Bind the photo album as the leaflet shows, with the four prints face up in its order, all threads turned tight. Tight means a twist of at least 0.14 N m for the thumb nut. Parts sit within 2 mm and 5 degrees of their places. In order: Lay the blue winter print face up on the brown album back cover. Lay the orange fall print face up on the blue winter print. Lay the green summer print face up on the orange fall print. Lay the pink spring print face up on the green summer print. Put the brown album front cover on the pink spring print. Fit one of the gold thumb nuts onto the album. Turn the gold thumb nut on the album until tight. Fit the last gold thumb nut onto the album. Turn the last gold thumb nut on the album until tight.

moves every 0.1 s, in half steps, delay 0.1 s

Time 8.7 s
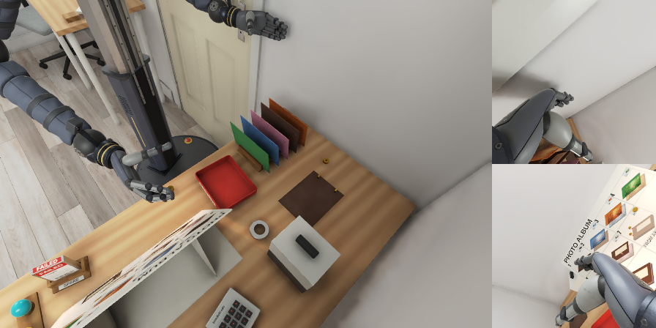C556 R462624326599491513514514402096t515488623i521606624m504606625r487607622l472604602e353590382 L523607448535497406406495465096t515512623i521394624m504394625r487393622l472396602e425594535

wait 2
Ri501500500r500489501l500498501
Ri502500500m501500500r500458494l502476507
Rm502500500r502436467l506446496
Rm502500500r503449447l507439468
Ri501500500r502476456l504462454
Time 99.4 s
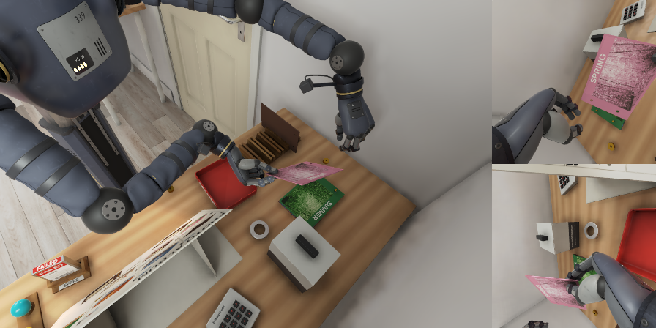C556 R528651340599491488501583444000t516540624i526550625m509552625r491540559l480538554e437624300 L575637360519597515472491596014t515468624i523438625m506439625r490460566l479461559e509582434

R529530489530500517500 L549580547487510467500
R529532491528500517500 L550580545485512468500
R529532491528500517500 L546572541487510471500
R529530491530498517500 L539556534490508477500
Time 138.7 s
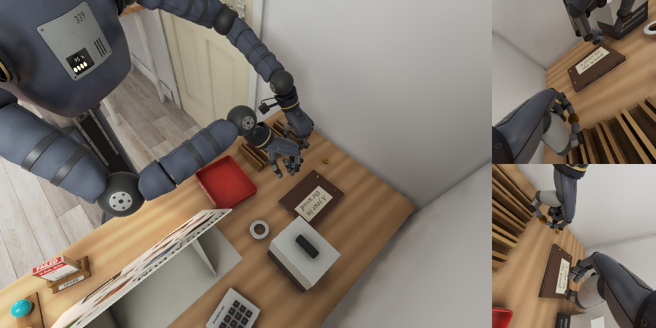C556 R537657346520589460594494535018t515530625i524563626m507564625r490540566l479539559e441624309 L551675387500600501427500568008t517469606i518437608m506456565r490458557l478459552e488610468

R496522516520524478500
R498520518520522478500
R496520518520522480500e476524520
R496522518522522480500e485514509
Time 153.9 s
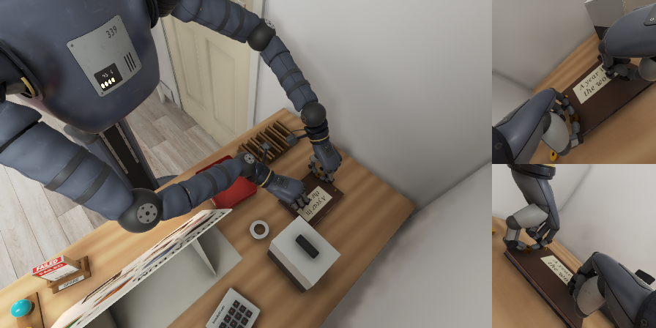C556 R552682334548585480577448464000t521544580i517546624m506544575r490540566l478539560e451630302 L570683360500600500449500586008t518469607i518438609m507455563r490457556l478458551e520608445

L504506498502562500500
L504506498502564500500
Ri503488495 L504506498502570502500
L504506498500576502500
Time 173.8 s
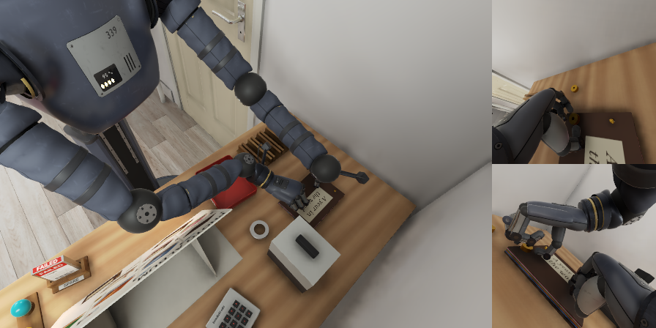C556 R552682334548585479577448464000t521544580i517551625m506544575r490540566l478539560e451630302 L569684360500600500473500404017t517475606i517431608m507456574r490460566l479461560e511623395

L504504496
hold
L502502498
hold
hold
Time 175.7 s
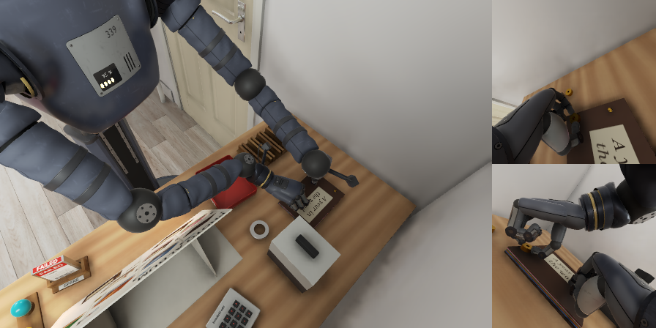C556 R552682334548585479577448464000t521544580i517551625m506544575r490540566l478539560e451630302 L569683360501600500443500418007t518469607i518437608m507456568r490460561l479460555e510626406

L506506499500612500500t501481489i504520488m500500497r500499497l500499498
Ri500495498 L506506497500612500500t501482489i504519488m500500497l500499498
L506506497500610502500t501482490m500499498e516462596
L505506494500610502500t501483490i503518489m500499498r500499499l500499498
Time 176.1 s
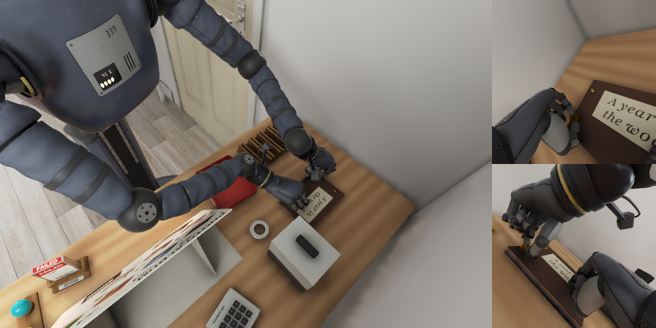C556 R552682334548585479577448464000t521544580i517551625m506544575r490540566l478539560e451630302 L569684360500600500400500497007t518469607i518437608m507456564r490459558l478459552e513622435

L503506494500608502500
L503506494500594502500r499499499e526446541
L501506494498578502500e532444521
L501506494498570502500
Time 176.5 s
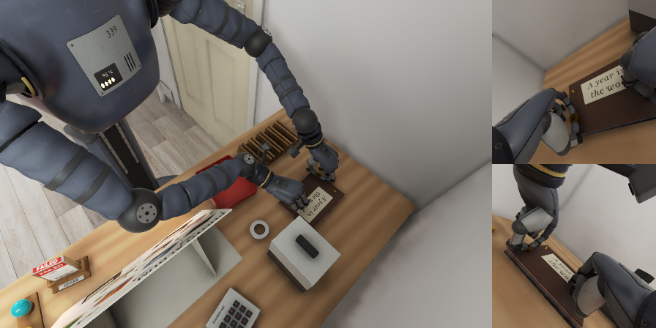C556 R552682334548585479577448464000t521544580i517551625m506544575r490540566l478539560e451630302 L570684360500600501424500565007t516469607i520437608m507455563r490458556l478458551e519610445

L500506496500564502500t503483491r500498499
L500506496502558502500
Ri500496498 L502506496502556500500
Ri500496498 L502506496500558500500
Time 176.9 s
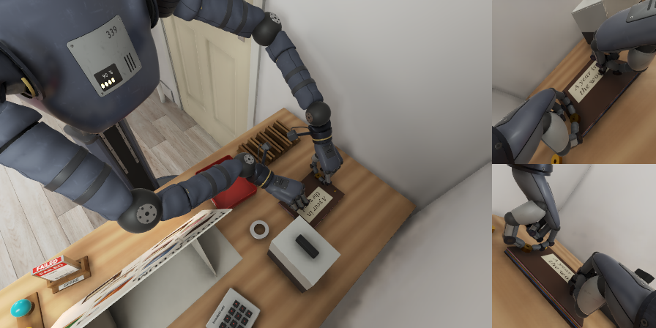C556 R552682334548585479577448464000t521544580i517551625m506544575r490540566l478539560e451630302 L570684360500600500456500590007t516469607i520438608m507455563r490457556l478458551e523605444

Ri500496498 L500506496500564502500
Ri500496498 L500506496502572502500
Ri500496498 L500506496502578502500
Ri500496498 L500506496500582502500t503484491i501517490
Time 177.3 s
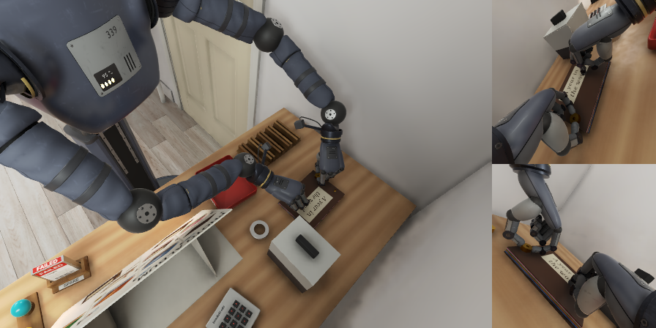C556 R552682334548585479577448464000t521544580i517551625m506544575r490540566l478539560e451630302 L570684359501600500502500600007t517469607i520438608m507455563r490457556l478458550e524607436

Ri500496498 L500506498500584502500
Ri500496498 L500506498500570500500t504484491
Ri500496498 L500504498502536500500
hold
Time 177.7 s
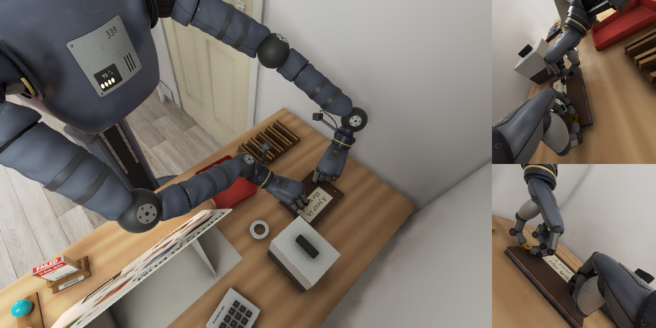C556 R552682334548585479577448464000t521544580i517550625m506544575r490540566l478539560e451630302 L570684359500600499559500581008t518469607i519438608m507455563r490457556l478458550e527606414

hold
Lt502487494i501513493
L502506500500498500500t501495498i500506498
L502506500500492500500t500501500i501500500
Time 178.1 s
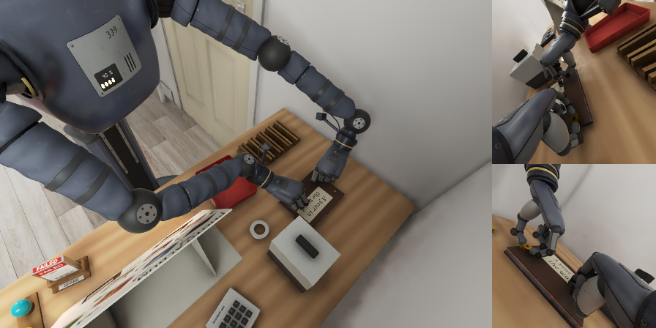C556 R552682334548585479577448464000t521544580i517550625m506544575r490540566l478539560e451630302 L570684359500600500560500580008t518469607i519438608m507455563r490457556l478458550e527606414

L502506500502482500500t500502500i501498500
L504506500502462500500t500504501i500496500e498504558
Ri500497498 L504506500500442500500t500505500i500495500
L504504500500424500500t500505500i499495500m500501505r500501502l500501501
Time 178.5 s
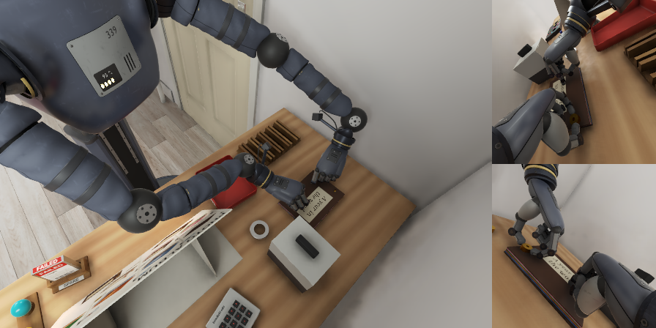C556 R552682334548585479577448464000t521544580i517550625m506544575r490540566l478539560e451630302 L570684359500600500547499588011t517471607i519436609m507455563r490457556l478458550e526607421

L506502501500414500500t500502499i499497499m500502507r500502506l501502505
L506502501500420500500m500501509r500502504l500502504e493484570
L504504498498434500500r500502506l501501506
L502504496498444500500i499500500m499499504r500501505
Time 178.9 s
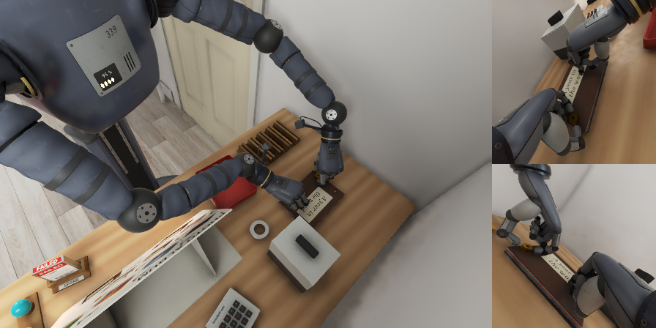C556 R551682334548585479577448464000t521544580i517551625m506544575r490540566l478539560e451630302 L570684360500600501491499600016t518476607i518431608m507457569r490459560l478460554e524606438

Ri500496498 L502504498500446502500r500501505l501500504
L504502498500444502500m500500502r500500502l500500502
L504504498500444500500m500500501r500500501e485516513
L502504498500444500500l500500501
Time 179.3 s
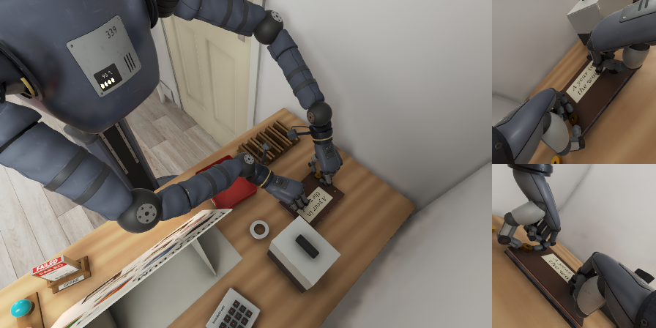C556 R552682334548585479577448464000t521544580i517551625m506544575r490540566l478539560e451630302 L570684360500600501452499588017t518475606i517431608m506456573r490460565l479461559e523603444

L504506498500442500500
L506504499500426500500
Ri500496498 L506504499500408500500
Ri500496498 L504504498500398500500e481552448
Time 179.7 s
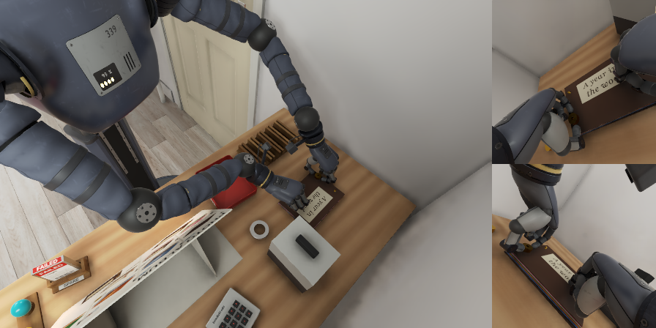C556 R552682334548585479577448464000t521544580i517551625m506544575r490540566l478539560e451630302 L569684360500600500413500549017t518475606i517431608m506456574r490460566l479461560e517614442

Ri500496498 L502504498502394500500
Ri500496498 L504504498502392500500
Ri500496498 L502504498502392500500e490532400
Ri500496498 L502506498502392500500
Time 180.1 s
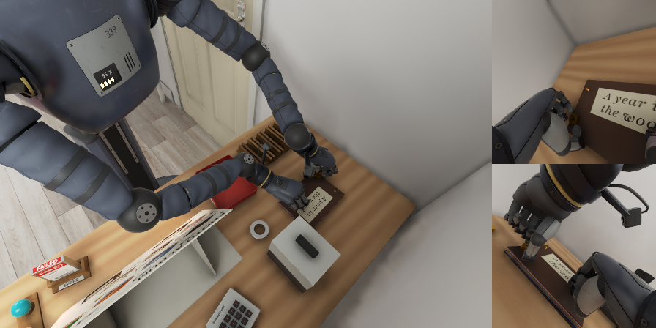C556 R552682334548585479577448464000t521544580i517551625m506544575r490540566l478539560e451630302 L569684360500600499404500473017t517475606i517431608m506456574r490460566l479461560e514623425

Ri500496498 L502504496502394502500
Ri500496498 L501504494502394502500
Ri500496498 L502504496504396502500
Ri500496498 L502504496502430502500
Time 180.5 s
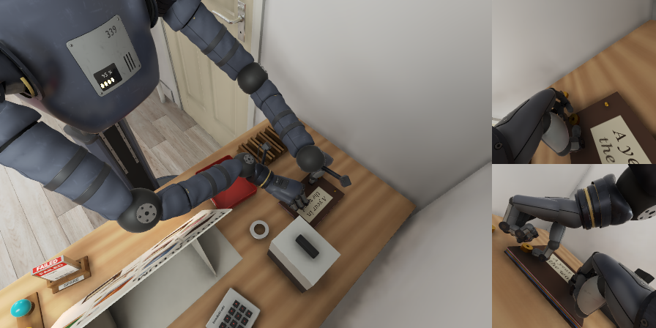C556 R552682334548585479577448464000t521544580i517551625m506544575r490540566l478539560e451630302 L569684360501600499452500412017t517475606i517431608m506456574r490460566l479461560e512623400

Ri500496498 L500504496502472502500
Ri500496498
Ri500496498
Ri500496498 Lt500497500i501503500
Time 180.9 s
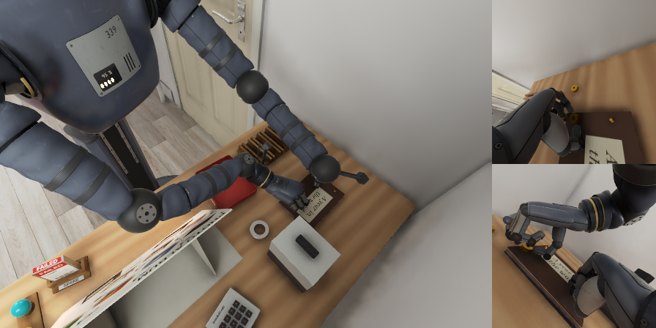C556 R552682334548585479577448464000t521544580i517551625m506544575r490540566l478539560e451630302 L569684360500600500473500404017t517475606i517431608m506456574r490460566l479461560e512622396

Ri500496498 Lt500490500i501505500
Ri500496498 L504504498500502500500i501505500
Ri500496498 Lt500498500i500505500
Ri500496498 L502506500500504502500t500503499i500503499
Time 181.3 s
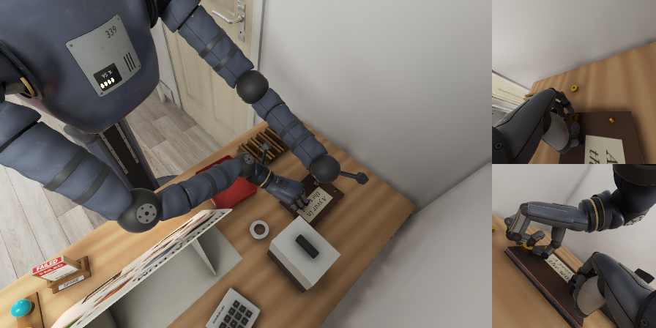C556 R552682334548585479577448464000t521544580i517551625m506544575r490540566l478539560e451630302 L569684359501600500472500404008t517468607i518435608m506456574r490460566l479461560e512622396

Ri500496498 Lt501494495i502511494m500500498r500500498l500500498
Ri500496498 L504506498500502500500t502483491i504517489m500500497r500500497
L504504496500504500500i503516491m500500497l501500497e505496507
L504502496500506500500t501486494i503514493m500500497r500500497e505498509
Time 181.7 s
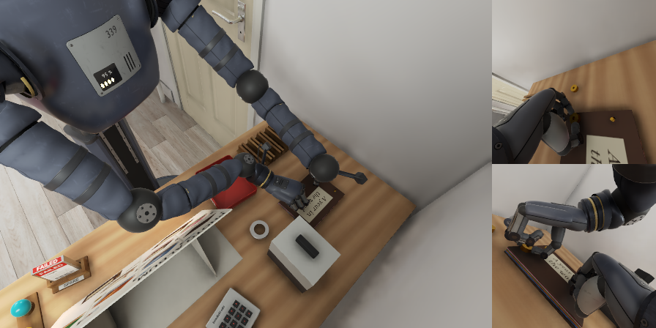C556 R552682334548585479577448464000t521544580i517551625m506544575r490540566l478539560e451630302 L569684360500600500470500405008t518469605i518437607m506456572r490460564l478461558e512622398

L504504498500516500500t501491496i502511495m500500497r500500497l501499497e502506518
L504504498500532500500t501489495i503513494m500500497
L506504499502562502500t501486493i502515492m500500497r500500497l500500498
L508504499502592502500t501489495i502513494m500500497l500500498
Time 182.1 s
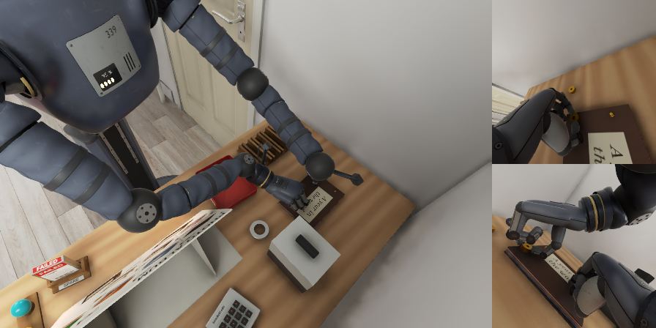C556 R552682334548585479577448464000t521544580i517551625m506544575r490540566l478539560e451630302 L569684360501600500458500409007t518469606i518437608m506456569r490460561l479460555e512623402

L508504499500608500500t501491496i501511495m500500497r500499497l500500498e511498614
L506504499498610500500i502512494m500500497l500499498e514484616
L506506499500610502500t502488494i503513493l500499498
L504506496500610502500t501491496i502510495m500499498r500499498
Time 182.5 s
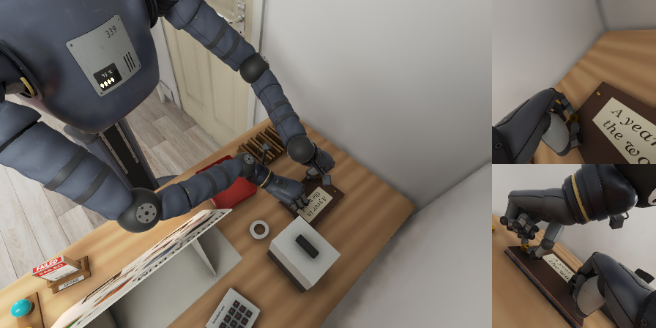C556 R552682334548585479577448464000t521544580i517551625m506544575r490540566l478539560e451630302 L569684360500600500407500462007t517469606i518437608m506456565r490459558l479460553e514623424

L504506496500610502500i502511495l500499499e516454584
L503506494500610502500t502489495i502513494r499499499
L502506496500596502500t503487494i503515492r499498499
L501506494498578502500t503485492i503516490e526446523
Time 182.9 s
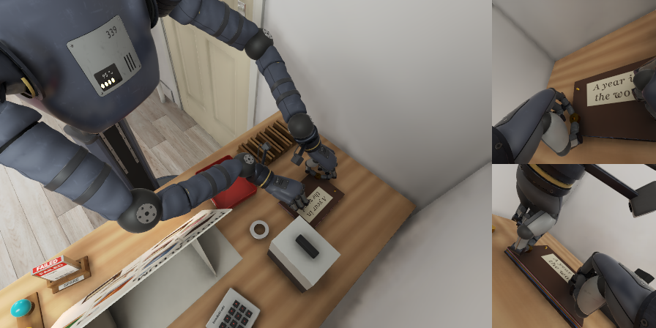C556 R552682334548585479577448464000t521544580i517551625m506544575r490540566l478539560e451630302 L570684360500600501409499543008t517469606i518437608m506455563r490458556l478458551e518614442

L501506494498568502500t503483491i503518489r500499500
L500506496500564502500t504482490i504520488
L500506496500558500500
L502506496500552500500
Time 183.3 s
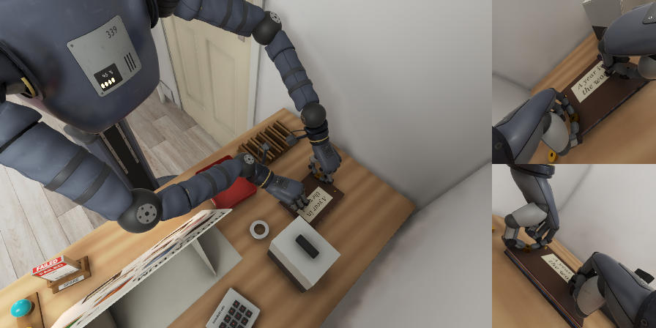C556 R552682334548585479577448464000t521544580i517551625m506544575r490540566l478539560e451630302 L570684360500600500445500583007t516469606i518437608m506455563r490457556l478458551e523604444

L502506496502552502500i504519488
L502506496502556502500
L500504496500564502500e496530463
L500504496500572502500
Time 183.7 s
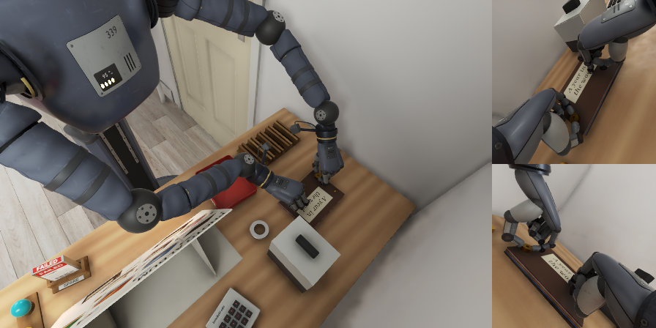C556 R552682334548585479577448464000t521544580i517551625m506544575r490540566l478539560e451630302 L570684360501600501487500599008t518469606i518437608m506455563r490457556l478458551e524605438

L500506496500576502500
L500506496502582502500
L500506496502586502500t502484492i503517490
L498504498500560502500t502483491i503519488
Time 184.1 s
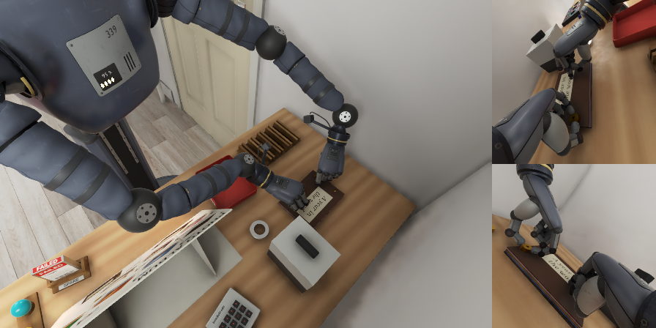C556 R552682334548585479577448464000t521544580i517551625m506544575r490540566l478539560e451630302 L570684359501600500537500593008t518469606i518437608m506455563r490457556l478458551e526607425

L500504498500524502500
hold
L500504500
Ri500497498
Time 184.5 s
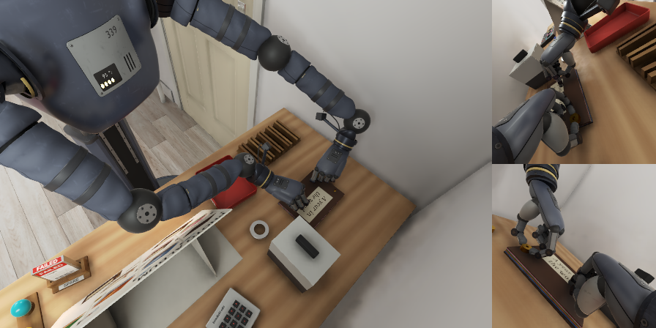C556 R552682334548585479577448464000t521544580i517550625m506544575r490540566l478539560e451630302 L570684359500600499560500580007t516469606i520437608m506455563r490457556l478458551e527606414

hold
Lt504485493i501516490
Lt502494497i500507496
L500506500502498500500t500501500i498499500
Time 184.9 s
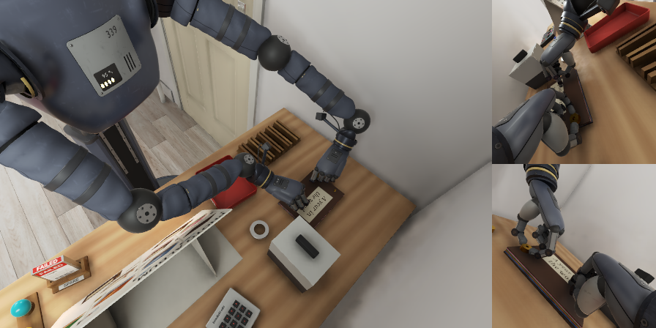C556 R552682334548585479577448464000t521544580i517550625m506544575r490540566l478539560e451630302 L570684359500600499560500580007t515469606i524438608m506455563r490457556l478458551e527606413

L500506500502492500500t501502500i496497500
L502506498500486502500t501504500i499496500
L504506498500468502500t501505501i500496500
L506504499500446500500t501505500i499495500m500501504r500502504l501502502
